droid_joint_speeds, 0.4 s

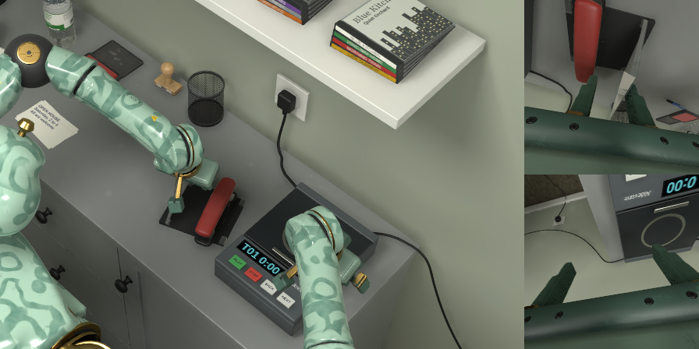R joints 121 65 -102 111 106 -88 74, 563 -327 981, 43 0 -90, 0 100 0, 110. L joints 122 5 -114 89 113 -91 130, 566 22 918, 37 18 -91, -34 94 5, 40. Torso joints 234. Camera -191 -728 2258, 50 38 -78, 66 -75 5

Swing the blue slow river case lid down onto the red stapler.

[0.00, 0.00, 0.00, 0.00, 0.00, 0.00, 0.00, 0.00, -0.19, -0.45, -0.03, -0.65, 0.14, -0.16, -0.18, 0.64, 0.000]
